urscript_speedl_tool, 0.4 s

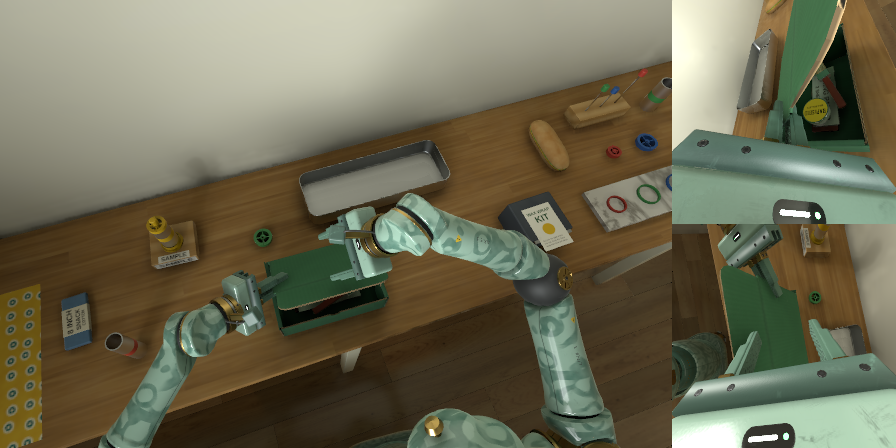R -4 702 274, -58 81 8, -29 -30 91, 67. L -108 809 259, 66 44 60, 13 72 -68, 6. Base. Camera 962, 0 90 43, 100 0 0

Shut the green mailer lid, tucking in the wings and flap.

speedl(in_tool([0.041, -0.077, 0.092, 0.03, -0.04, 0.03]), a=5) # right
rq_move(99) # right
speedl(in_tool([0.000, 0.000, 0.000, 0.00, 0.00, 0.00]), a=5) # left
rq_move(255) # left
set_base([0.000, 0.000, 0.000])
